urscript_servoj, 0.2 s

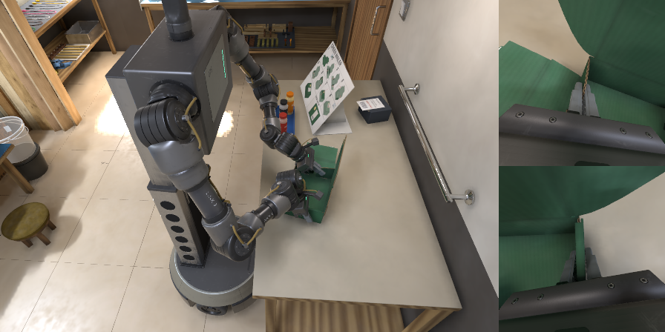R joints 21 17 -61 96 -28 -81 89, 444 -91 799, 41 -6 -91, -3 -100 5, 14. L joints 26 24 -89 96 50 -61 41, 486 121 825, 74 -3 -67, -4 -100 0, 3. Torso joints 877. Base. Camera 369 -776 1821, -14 66 -74, 99 15 -5
servoj([0.3733, 0.3053, -1.0569, 1.6681, -0.4809, -1.4070, 1.5596]) # right
rq_move(222) # right
servoj([0.4518, 0.4141, -1.5569, 1.6767, 0.8688, -1.0686, 0.7122]) # left
rq_move(249) # left
set_torso([0.877])
set_base([0.000, 0.000, 0.0000])

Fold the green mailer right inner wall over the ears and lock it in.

servoj([0.5202, 0.3897, -1.2972, 1.6512, -0.2977, -1.2845, 1.6313]) # right
rq_move(217) # right
servoj([0.4480, 0.4149, -1.5587, 1.6791, 0.8727, -1.0541, 0.7163]) # left
rq_move(255) # left
set_torso([0.878])
set_base([0.000, 0.000, 0.0008])
